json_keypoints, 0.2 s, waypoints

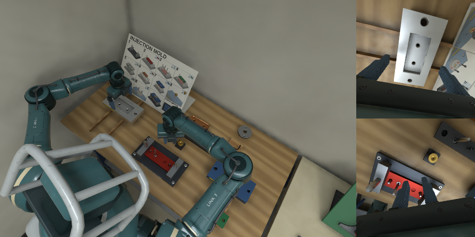R 448 -30 115, 0 0 -100, 52 -85 0, 28. L 542 292 99, 0 0 -100, 99 -16 0, 110. Base. Camera 29 -206 1042, 50 18 -85, 45 -89 7
{"right": {"points": [447.7, -30.0, 235.0, 435.2, -9.4, 115.0, 459.9, -50.1, 114.9]}, "left": {"points": [541.3, 291.2, 218.5, 605.7, 281.2, 98.7, 477.7, 302.0, 98.3]}, "base": [0.0, 0.0, 0.000]}

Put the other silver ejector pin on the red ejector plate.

{"right": {"points": [490.9, -60.7, 228.0, 478.9, -39.7, 108.1, 503.1, -80.7, 107.9]}, "left": {"points": [541.1, 291.6, 218.3, 605.7, 281.3, 98.6, 477.7, 301.8, 97.9]}, "base": [-0.3, 0.4, 0.000]}
